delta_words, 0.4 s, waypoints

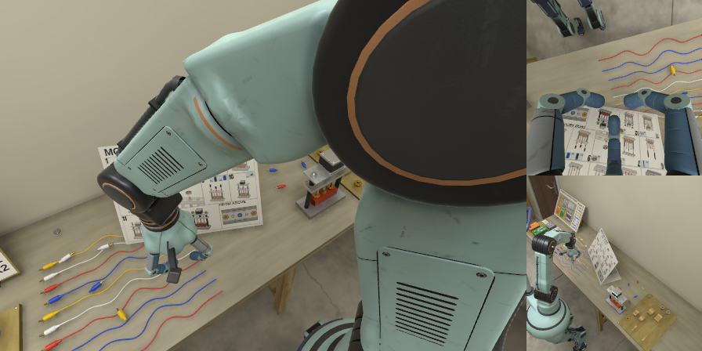R -168 506 228, 1 100 0, -99 1 17, 30, tips 0 -23 132, 20 11 132, -20 12 132. Base. Camera 696, 0 74 67, 100 0 0

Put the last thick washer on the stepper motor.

R right 1 away 1 tipaway 0 close 1t500500500i500500500m500500500 B500512500
